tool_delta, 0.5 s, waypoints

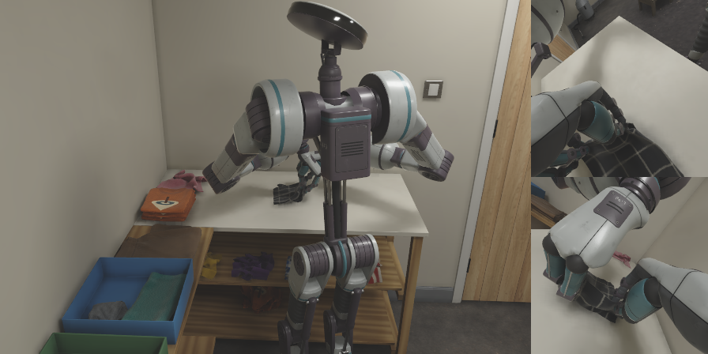R 182 949 2133, -34 94 5, -93 -34 11, 0, tips 20 49 152, 33 63 154, 7 64 154. L 171 949 2020, -34 94 4, -93 -34 11, 0, tips 22 -55 150, 31 -71 155, 6 -65 153. Base. Camera 1815, 0 41 91, 100 0 0

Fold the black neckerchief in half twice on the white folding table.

R497462509496500500500t505529487i495481491m500489494 L498460509496500500500t503478490i499521491m501507496 B500500500
